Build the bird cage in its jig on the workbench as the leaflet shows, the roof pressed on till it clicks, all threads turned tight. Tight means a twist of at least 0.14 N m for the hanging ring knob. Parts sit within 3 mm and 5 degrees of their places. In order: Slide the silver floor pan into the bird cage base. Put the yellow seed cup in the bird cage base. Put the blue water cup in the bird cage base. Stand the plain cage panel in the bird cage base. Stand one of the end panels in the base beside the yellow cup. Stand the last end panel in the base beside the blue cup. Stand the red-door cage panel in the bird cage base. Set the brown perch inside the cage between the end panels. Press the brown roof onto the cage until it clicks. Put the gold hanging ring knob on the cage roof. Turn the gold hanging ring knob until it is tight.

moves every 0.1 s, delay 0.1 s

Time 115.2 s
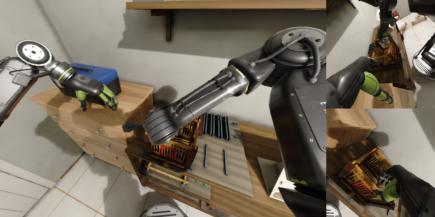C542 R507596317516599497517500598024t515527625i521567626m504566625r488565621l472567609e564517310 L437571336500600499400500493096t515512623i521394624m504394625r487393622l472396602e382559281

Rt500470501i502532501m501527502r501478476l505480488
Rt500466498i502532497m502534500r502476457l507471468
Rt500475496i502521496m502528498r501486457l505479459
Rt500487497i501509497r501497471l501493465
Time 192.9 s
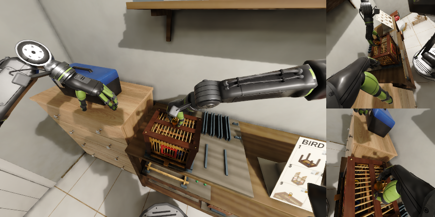C542 R514590336501600501433500575033t515523624i523571625m507571625r490541566l478540559e602522296 L437571336500600499400500493096t515512623i521394624m504394625r487393622l472396602e382559281

R500499500500465500500
R500499500500466500500e507527506
R501499499500465500500
R502500499500463500500
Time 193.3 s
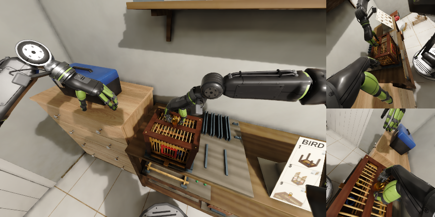C542 R514590336501600501407501538033t515523624i523571625m507571625r490541566l478540559e605529296 L437571336500600500400500493096t515512623i521394624m504394625r487393622l472396602e382559281

R501499499500460500500
R500500498500455500500
R500499498500450500500e472516523
R500499499500448500500
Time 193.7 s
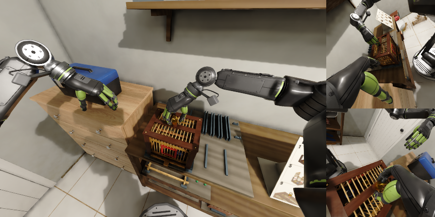C542 R514590336501600501406501467033t515523624i523571625m507571625r490541566l478540559e598541305 L437571336500600500400500493096t515512623i521394624m504394625r487393622l472396602e382559281

R500499499500447500500e460508523
R500500498500447500500
R500499499500451500500e457502517
R501499499500457500500
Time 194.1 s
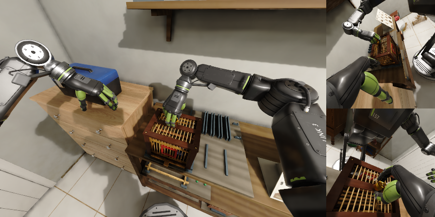C542 R514590335499600500456500410033t515523624i523571625m507571625r490541566l478540559e581544314 L437571336500600499400500493096t515512623i521394624m504394625r487393622l472396602e382559281

R502499499501470499500
R502500499501486499500
R502499499
hold
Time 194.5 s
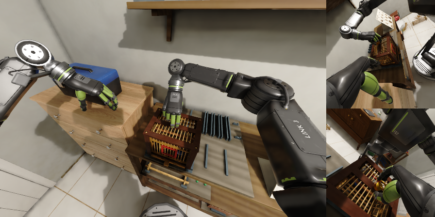C542 R514590335499600500482500402033t515523624i523571625m507571625r490541566l478540559e575544316 L437571336500600499400500493096t515512623i521394624m504394625r487393622l472396602e382559281

hold
hold
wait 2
R501500499
R500500499500499500500
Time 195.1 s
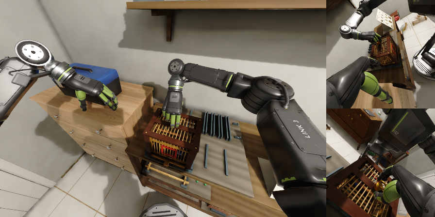C542 R514590336499600501481501402033t515523624i523571625m507571625r490541566l478540559e575544316 L437571336500600499400500493096t515512623i521394624m504394625r487393622l472396602e382559281

hold
hold
hold
Rt500505500i500496500m500495500
R502499498
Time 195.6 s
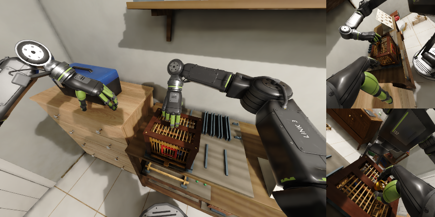C542 R514590336499600500482500402032t515523624i523571625m507571625r490541566l478540559e574544316 L437571336500600499400500493096t515512623i521394624m504394625r487393622l472396602e382559281

Rt500505500i500496500m500495500
Rt500504500i500496500m500495500
Rt500499500i500496500m500495500
Rt500499500i500496500m500495500
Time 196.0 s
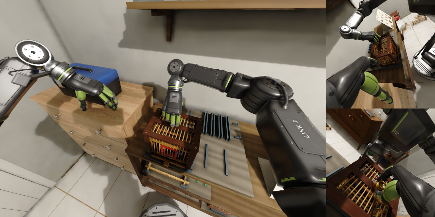C542 R514590335499600501482500402023t515527625i523566625m507565625r490541566l478540559e574544316 L437571336500600499400500493096t515512623i521394624m504394625r487393622l472396602e382559281

Ri500495500m500499500
Ri500495500m500500499
Rt500502500i500499500m500498499
Rt501510498i499497499m499494498r500500499
